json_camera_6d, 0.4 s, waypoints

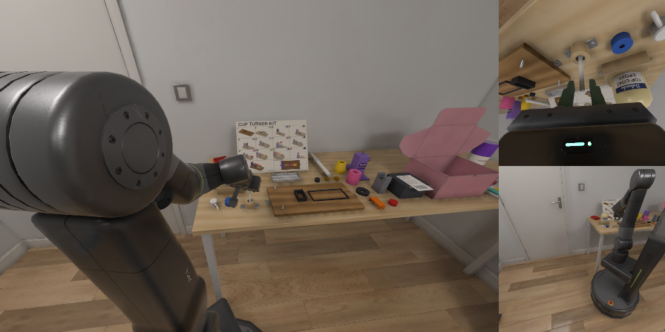R 0 93 686, 18 37 91, -96 -15 25, 28. Head -34 31. Camera 1318, 0 -86 -51
{"arm": {"position": [0.000, 0.093, 0.686], "rotation": [-0.227, 0.916, -0.332, -0.958, -0.148, 0.247], "gripper": 0.028}, "head": [-0.601, 0.539]}

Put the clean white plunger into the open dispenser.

{"arm": {"position": [0.002, 0.098, 0.698], "rotation": [-0.215, 0.917, -0.336, -0.961, -0.138, 0.238], "gripper": 0.026}, "head": [-0.615, 0.539]}
